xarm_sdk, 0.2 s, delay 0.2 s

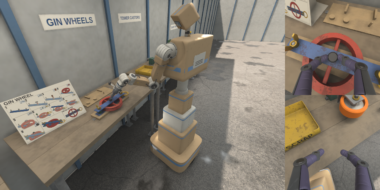R 458 -370 138, 51 -18 -84, -34 -94 0, 43, tips 0 -31 146, 0 29 146. L 324 603 75, 48 36 -80, 59 -81 0, 23, tips 0 21 145, 0 -18 146. Base. Camera -590 1064 678, 64 -58 -51, -69 -72 -4
right.set_servo_cartesian([457.7, -369.8, 138.2, -179.9, -32.8, -19.9])
right.set_gripper_position(293)
right.move_thumb(0.0, -30.6, 145.9)
right.move_index(0.0, 29.4, 146.4)
left.set_servo_cartesian([324.5, 603.4, 74.9, -179.9, -37.0, 36.3])
left.set_gripper_position(152)
left.move_thumb(0.0, 20.8, 145.4)
left.move_index(0.0, -18.4, 146.0)
base.move(0.0, 0.0, 0.0)

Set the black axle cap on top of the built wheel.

right.set_servo_cartesian([457.6, -369.9, 138.2, -180.0, -32.8, -19.9])
right.set_gripper_position(294)
right.move_thumb(0.0, -30.1, 145.5)
right.move_index(0.0, 28.9, 146.5)
left.set_servo_cartesian([324.6, 603.7, 70.5, -179.9, -36.9, 36.3])
left.set_gripper_position(52)
left.move_thumb(0.0, 7.0, 140.4)
left.move_index(0.0, 1.4, 138.5)
base.move(0.1, 0.0, 0.0)
